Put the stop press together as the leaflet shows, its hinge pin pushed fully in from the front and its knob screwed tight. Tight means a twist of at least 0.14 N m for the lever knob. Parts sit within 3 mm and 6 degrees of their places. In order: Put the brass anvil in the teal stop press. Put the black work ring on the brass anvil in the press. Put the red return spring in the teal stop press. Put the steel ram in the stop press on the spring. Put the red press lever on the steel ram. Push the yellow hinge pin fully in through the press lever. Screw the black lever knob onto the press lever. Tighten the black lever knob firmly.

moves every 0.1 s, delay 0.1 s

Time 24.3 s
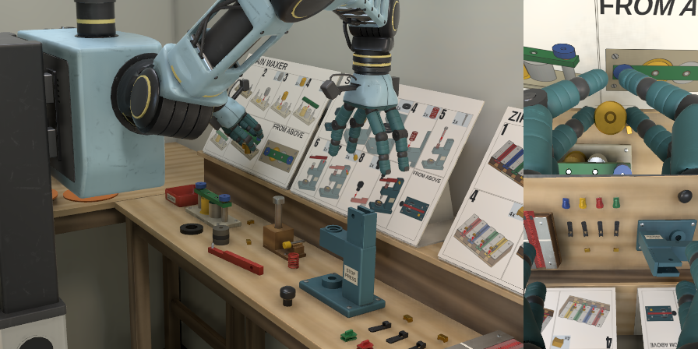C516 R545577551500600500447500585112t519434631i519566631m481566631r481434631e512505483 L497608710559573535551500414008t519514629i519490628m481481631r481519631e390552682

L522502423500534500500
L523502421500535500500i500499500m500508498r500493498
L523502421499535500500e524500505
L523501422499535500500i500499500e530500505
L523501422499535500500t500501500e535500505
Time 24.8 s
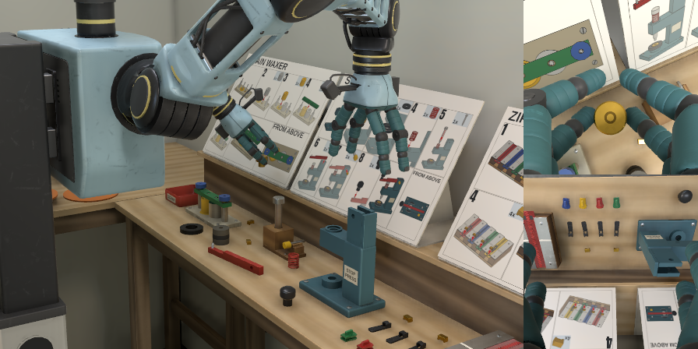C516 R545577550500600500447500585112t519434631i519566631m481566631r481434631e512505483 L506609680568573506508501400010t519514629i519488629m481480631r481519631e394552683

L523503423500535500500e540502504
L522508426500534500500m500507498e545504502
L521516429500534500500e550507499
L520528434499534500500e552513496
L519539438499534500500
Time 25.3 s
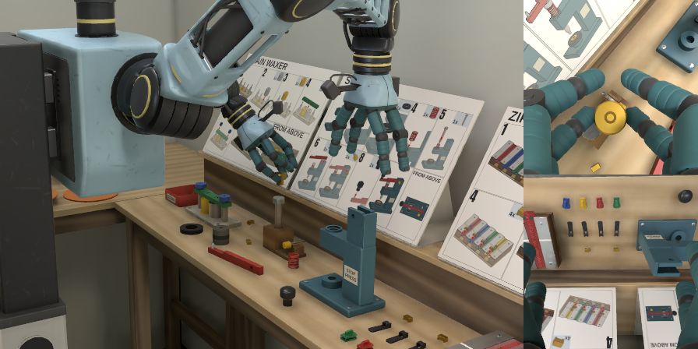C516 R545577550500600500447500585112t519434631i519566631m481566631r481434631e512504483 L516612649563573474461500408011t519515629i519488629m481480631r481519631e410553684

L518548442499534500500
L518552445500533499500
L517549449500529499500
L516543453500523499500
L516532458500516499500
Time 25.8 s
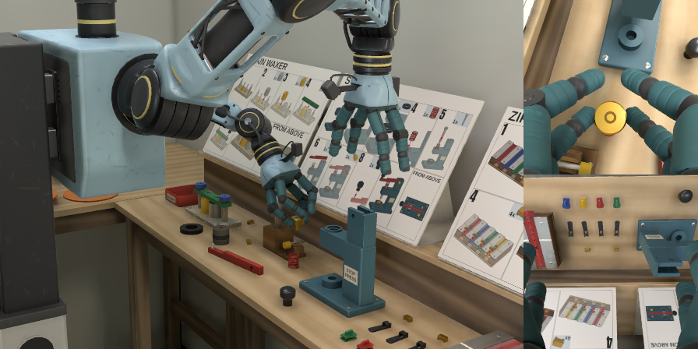C516 R545577550500600500447500585112t519434631i519566631m481566631r481434631e512505483 L524630626544574448424500435011t519515629i519488629m481480631r481519631e431565679

L516523463
L515515469500504500500
L514511474
L511507481
L507505487
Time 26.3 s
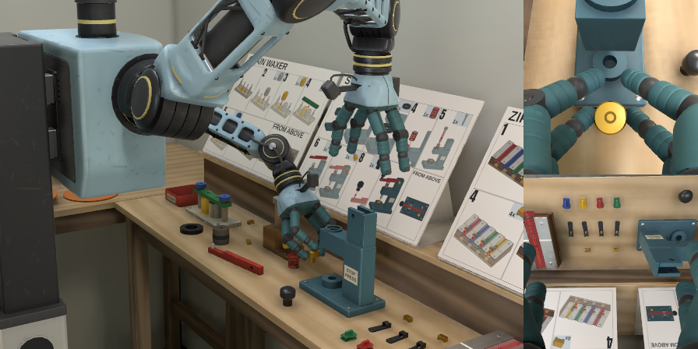C516 R545577550500600500447500585112t519434631i519566631m481566631r481434631e512505483 L530640611536573442415499447011t519515629i519488629m481480631r481519631e444573670

L503502493
hold
hold
hold
hold
hold
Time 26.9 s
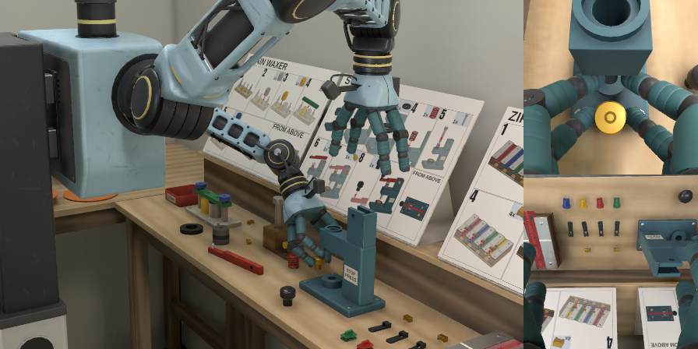C516 R545577550500600500447500585112t519434631i519566631m481566631r481434631e512505483 L533642607536573442415500447011t519515629i519488629m481480631r481519631e447574667

L499500501
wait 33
L500499497
L502499493
L506499487500500499500
L509500483
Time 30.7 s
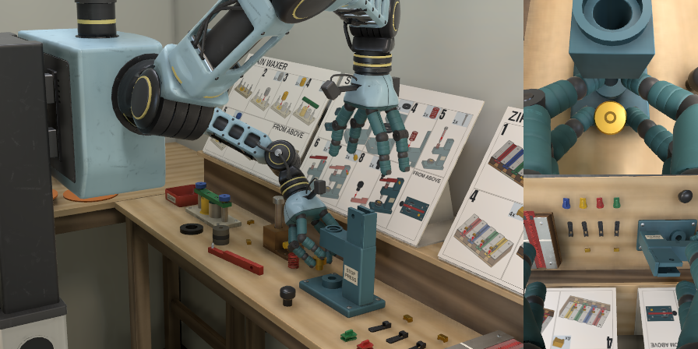C516 R545577550500600500447500585112t519434631i519566631m481566631r481434631e512505483 L533642606536573442415500447011t519515629i519488629m481480631r481519631e447574667

L511500480
L510500481
L508500484
L505500488
L503502493
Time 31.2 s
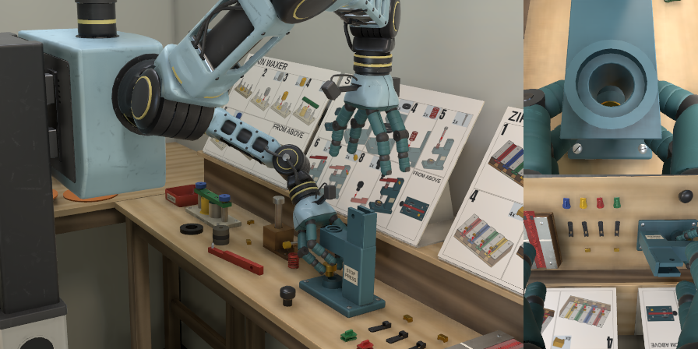C516 R545577550500600500447500585112t519434631i519566631m481566631r481434631e512505483 L538642599536573442415500447012t519515629i519488629m481480631r481519631e452575662

L501503497
L499506499
L499507500
L499507500
L499505500
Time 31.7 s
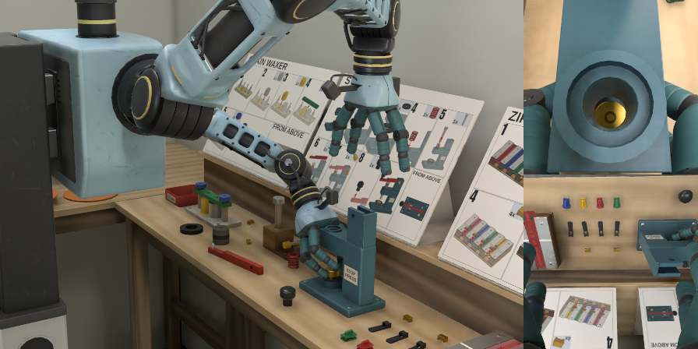C516 R545577550500600500447500585112t519434631i519566631m481566631r481434631e512505483 L539645598536573442415500447012t519515629i519488629m481480631r481519631e454576660

hold
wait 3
Lt500501500i500498500m500506498r500494498
L498501501499500500500t500505501i500493501m500501499r500500499
Lt500509502i500489502m500496500r500505500
Lt500509501i500489502m500494500r500506500
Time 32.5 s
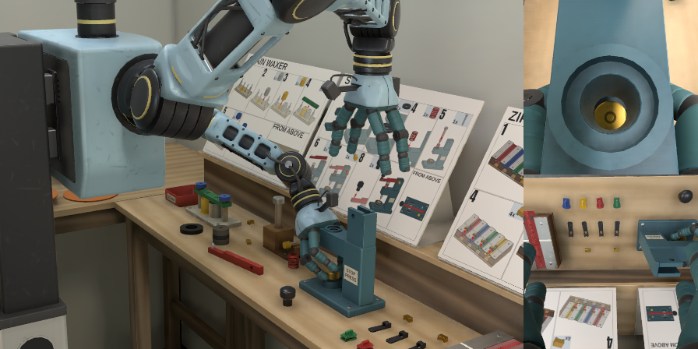C516 R545577550500600500447500585112t519434631i519566631m481566631r481434631e512505483 L539645598536573442415500447015t519517630i519485629m481480631r481520631e454577660

Lt500506501m500493501r500506501
hold
L499500500m500496500r500501500
hold
Lm500501500
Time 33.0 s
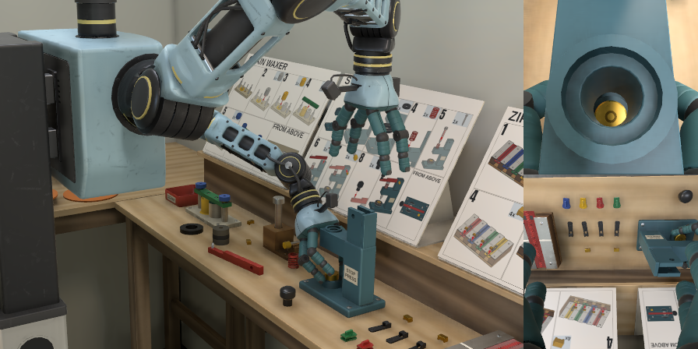C516 R545577550500600500447500585112t519434631i519566631m481566631r481434631e512505483 L538646598536572441415500447035t519526631i519475631m481473631r481526631e453578660

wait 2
L498497501e502495501
L498496502e501494502
L495493506e498493506
L492492511e493495510
L487489519
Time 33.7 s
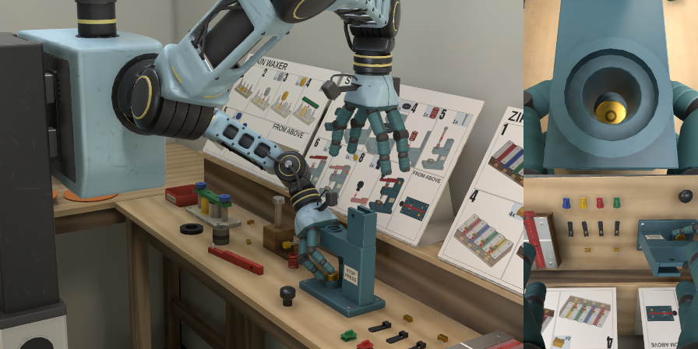C516 R545577550500600500447500585112t519434631i519566631m481566631r481434631e512505483 L538645598536572441415500447035t519526631i519475631m481474631r481525631e454576661

L481489527
L474488533500499500500
L468487538501496501500t500506500i500494500m500494500r500506500
L462487540502488502500t500516500i500484500m500484500r500516500
L458488540503480504500
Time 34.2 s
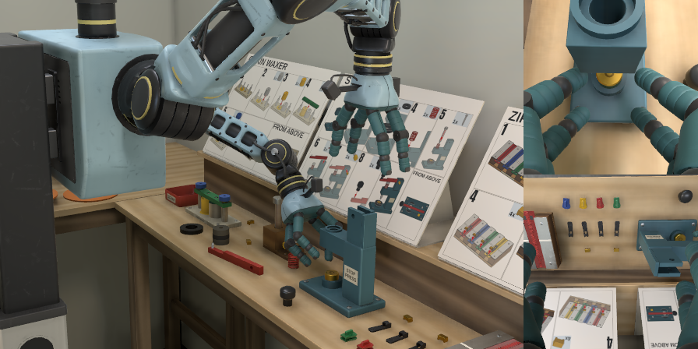C516 R545577550500600500447500585112t519434631i519566631m481566631r481434631e512505483 L531641609537573443416500446037t519527631i519474631m481473631r481526631e445572670

L455490537504470507500i500489500
L455490533505463509500
L455491529505457510500
L457490528505454509500
L459491530504453509500
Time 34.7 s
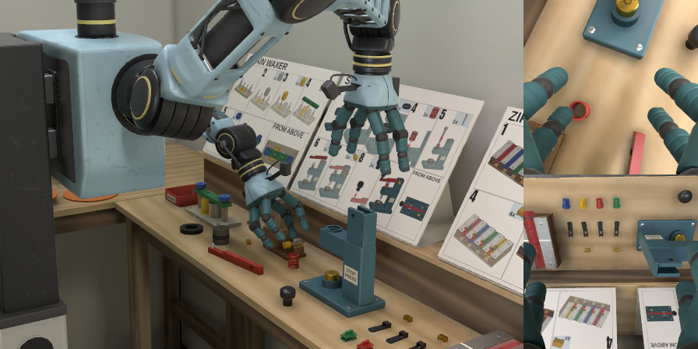C516 R545577550500600500447500585112t519434631i519566631m481566631r481434631e512505483 L513637625549580465444498417066t519542631i519459631m481459631r481541631e427561681

L460491531503452509500
L459492532501452510500
L459492532500452511500e480499502
L460493532499453512500e484496502
L460494532498453512500e487496501
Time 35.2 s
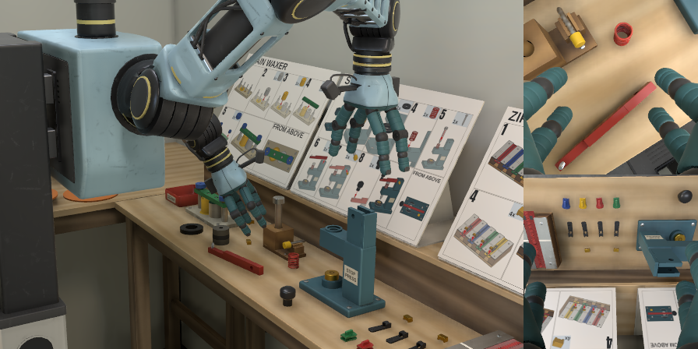C516 R545577550500600500447500585112t519434631i519566631m481566631r481434631e512505483 L497633638548587501507497400067t519542631i519459631m481458631r481541631e413563683

L463496534497453511500e487496501
L465499536496453511500e486495502
L468502540494453510500
L471506542492454509500
L472508544491453508500
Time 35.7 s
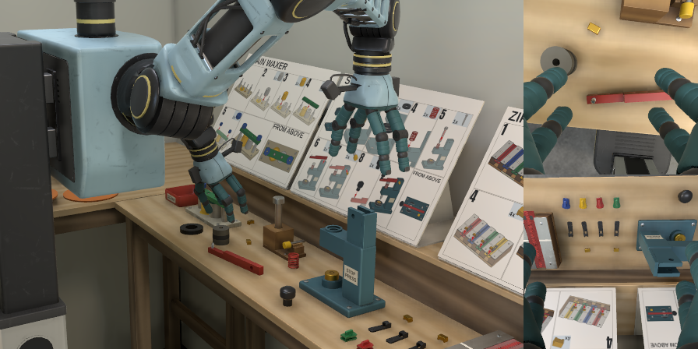C516 R545577550500600500447500585112t519434631i519566631m481566631r481434631e512505483 L482632652527594521566497425067t519542631i519459631m481458631r481541631e406561683

L473509545491453507500
L473509546490453505500
L474509546490454503500
L473508546489454501500
L473508546489454500500
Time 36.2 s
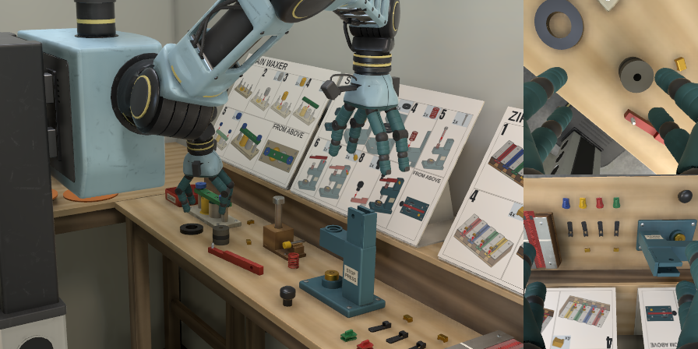C516 R545577550500600500447500585112t519434631i519566631m481566631r481434631e512505483 L470636671505598517598498482067t519542631i519459631m481458631r481541631e397559683

L474510544489456499500
L476512541490459499500
L481514533492467499500
L485515524495475499500
L491514514497485499500
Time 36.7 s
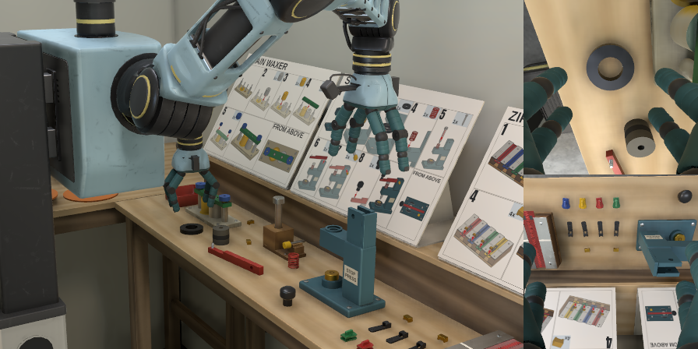C516 R545577550500600500447500585112t519434631i519566631m481566631r481434631e512505483 L460641688500600503591499541067t519542631i519459631m481458631r481541631e389557681

L495511507
L498507502
hold
hold
hold
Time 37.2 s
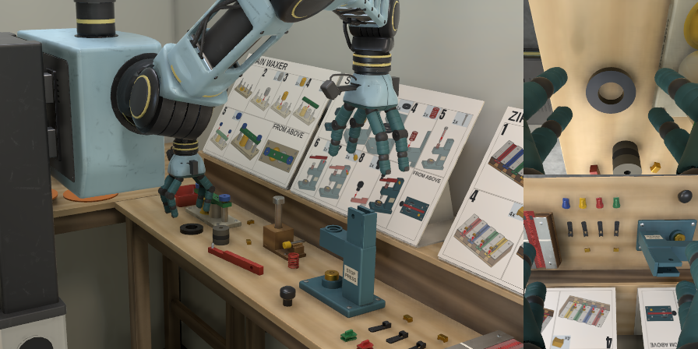C516 R545577550500600500447500585112t519434631i519566631m481566631r481434631e512505483 L458645691500600500585500553067t519542631i519459631m481458631r481541631e389558681

hold
hold
L500499498
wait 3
L500503499i500501500r500499500
L500507499t500496500i500506500m500506500r500493500
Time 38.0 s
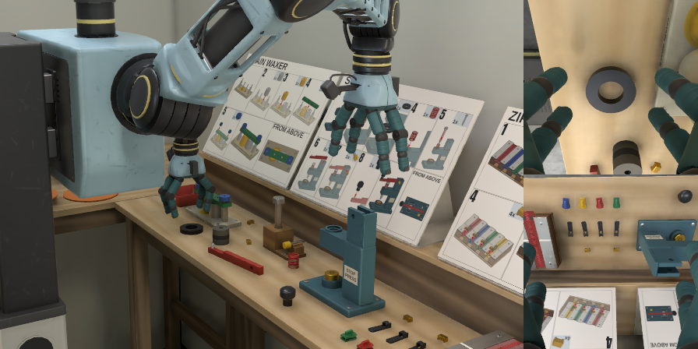C516 R545577550500600500447500585112t519434631i519566631m481566631r481434631e512505483 L458645691501600500585500553067t519542631i519459631m481458631r481541631e389558681

L500514499500500501500t500497500i500502500m500503500r500498500
L500520499t500496500i500505500m500505500r500494500
L500523499t500500499i500499500m500499500r500501500
L500521499t500501500m500499500
L499516499t500501500
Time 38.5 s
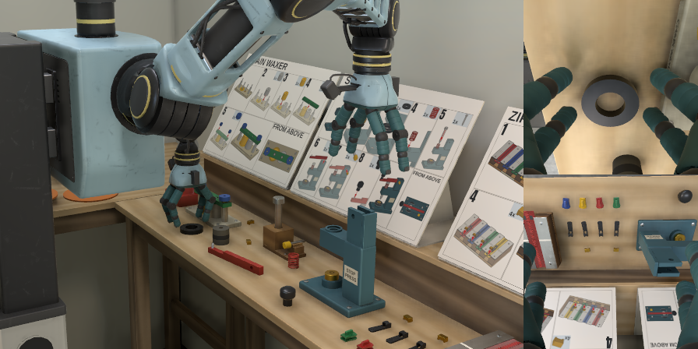C516 R545577550500600500447500585112t519434631i519566631m481566631r481434631e512505483 L458652691500600500585501553060t519538631i519462631m481462631r481537631e392560681

L499510499
hold
hold
hold
Lt500494500i500506500m500506500r500494500
Lt500488500i500512500m500512500r500488500
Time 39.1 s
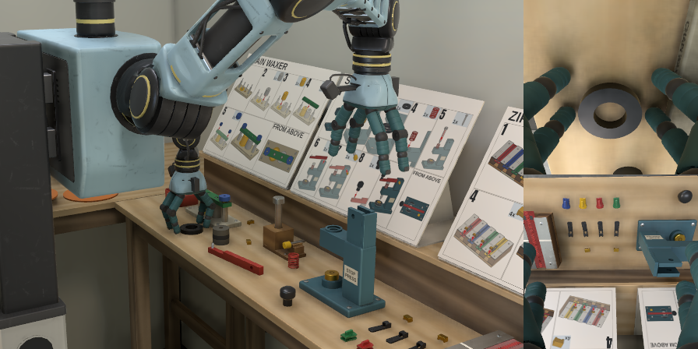C516 R545577550500600500447500585112t519434631i519566631m481566631r481434631e512505483 L458655691500600500585500553062t519539631i519461631m481461631r481538631e393561682

Lt500488500i500512500
Lt500498500i500503500m500504500r500497500
Lt500499499i500505499m500507499r500493499
Lt500499499i500505498m500509498r500491498
Li500505499
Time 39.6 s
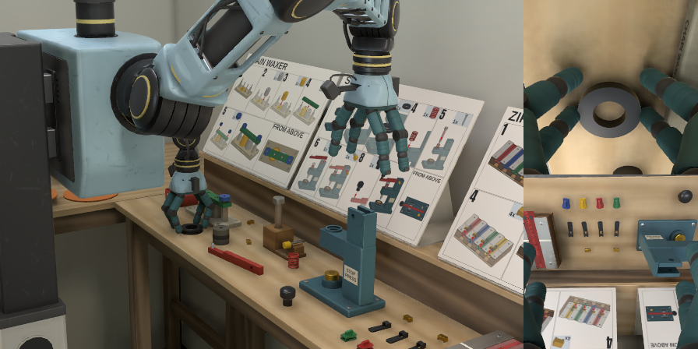C516 R545577550500600500447500585112t519434631i519566631m481566631r481434631e512505483 L458655691500600500585500553043t519530631i519471631m481466631r481532631e393561682

L499499499
L498496499i500501500r500492499
hold
L499496500
Lm500508499
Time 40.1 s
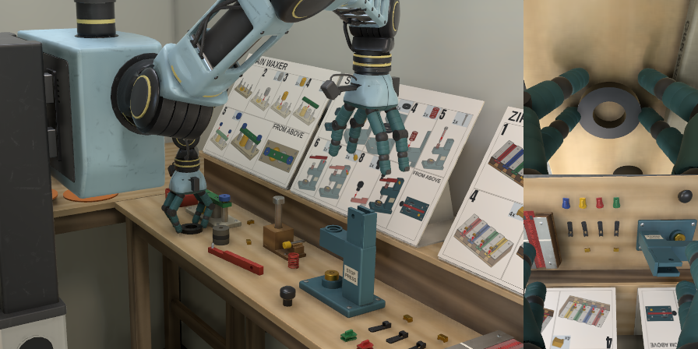C516 R545577551500600500447500585112t519434631i519566631m481566631r481434631e512505483 L458655691500600500585500553037t519528630i519476630m481466631r481532631e393561681

L500498499
L500499499
hold
L499497499
L499489499
L499482499
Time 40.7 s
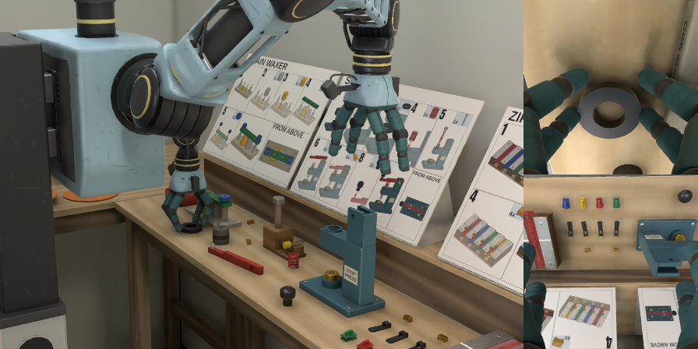C516 R545577551500600500447500585112t519434631i519566631m481566631r481434631e512505483 L458654691500600500585500553037t519528630i519476630m481466631r481532631e393561681

L500480499
L499484499
hold
hold
L500498500
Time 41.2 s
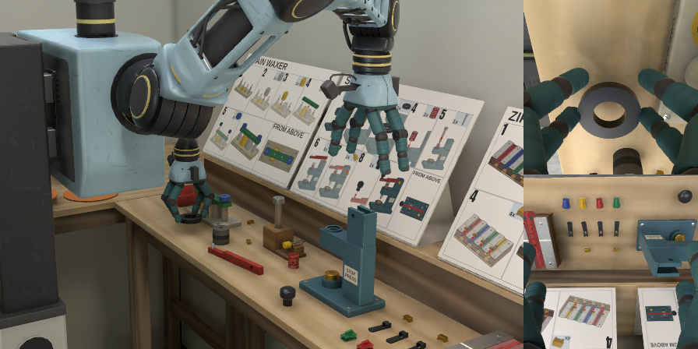C516 R545577550500600500447500585112t519434631i519566631m481566631r481434631e512505483 L458648691500600500585500553037t519528630i519476630m481466631r481532631e390559681

hold
hold
hold
L499499499
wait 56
L495499503
L489499507501500500500
L483501513
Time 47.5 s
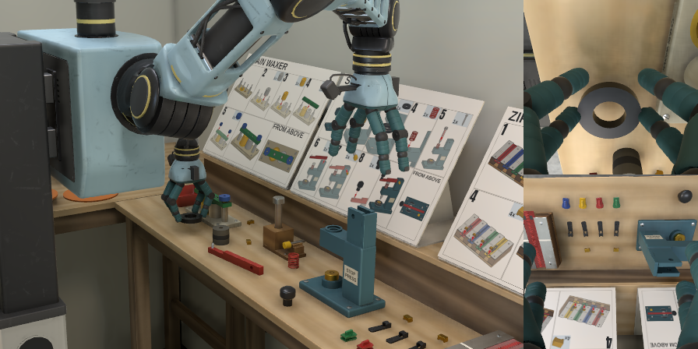C516 R545577550500600500447500585112t519434631i519566631m481566631r481434631e512505483 L458648691500600500585500553037t519528630i519476630m481466631r481532631e390559681

L479504515
L481509514501500500500
L484513511
L491514506
L495513503
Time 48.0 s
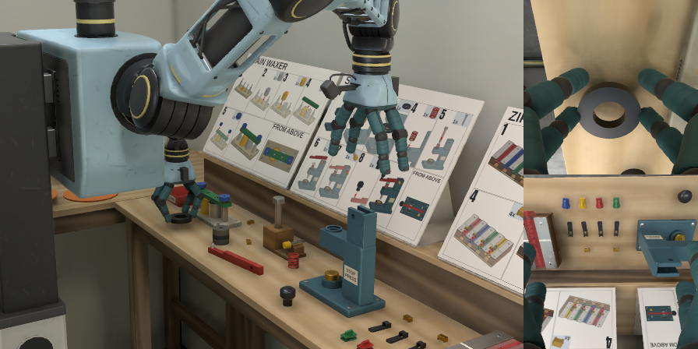C516 R545577550500600500447500585112t519434631i519566631m481566631r481434631e512505483 L451651697500600501585500553036t519528630i519476630m481466631r481532631e387558680

L499509500
L500505500
hold
hold
L499499499
